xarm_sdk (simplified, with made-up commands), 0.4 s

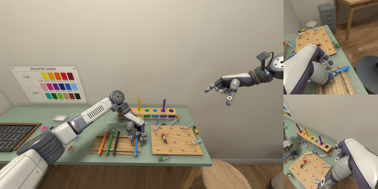R 588 -330 260, -26 56 -79, 95 31 -9, 72, tips 15 -12 123, 15 106 124, 6 44 74, -10 40 66, -21 39 60. L 505 31 59, -50 1 -87, 2 100 0, 11, tips 15 -29 124, 15 -65 126, 6 -43 74, -10 -40 66, -21 -40 59. Base. Camera 139 1 559, 84 1 -55, 1 -100 0
right.set_servo_cartesian([587.6, -330.3, 260.5, -173.6, -37.6, 104.1])
right.set_gripper_position(637)
right.move_thumb(15.1, -12.3, 123.0)
right.move_index(15.4, 105.5, 123.8)
right.move_middle(6.1, 43.8, 74.1)
right.move_ring(-9.7, 39.9, 66.2)
right.move_little(-21.4, 39.1, 59.9)
left.set_servo_cartesian([504.9, 31.2, 59.4, 179.9, -29.9, 179.0])
left.set_gripper_position(93)
left.move_thumb(15.3, -28.6, 124.3)
left.move_index(15.3, -65.0, 125.5)
left.move_middle(5.9, -43.3, 74.3)
left.move_ring(-9.9, -40.0, 65.9)
left.move_little(-21.1, -39.6, 59.1)
base.move(0.0, 0.0, 0.0)

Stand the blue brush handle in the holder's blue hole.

right.set_servo_cartesian([587.4, -330.2, 260.5, -173.6, -37.6, 104.1])
right.set_gripper_position(636)
right.move_thumb(14.9, -12.0, 123.1)
right.move_index(15.4, 105.7, 124.1)
right.move_middle(6.0, 43.4, 74.7)
right.move_ring(-9.8, 39.9, 66.1)
right.move_little(-21.3, 39.1, 59.9)
left.set_servo_cartesian([505.7, 32.0, 50.7, 179.8, -29.9, 179.2])
left.set_gripper_position(89)
left.move_thumb(15.6, -28.1, 124.3)
left.move_index(15.2, -65.0, 125.5)
left.move_middle(5.7, -43.5, 74.5)
left.move_ring(-9.9, -39.9, 65.9)
left.move_little(-21.5, -39.6, 58.5)
base.move(-0.2, 0.0, 0.0)
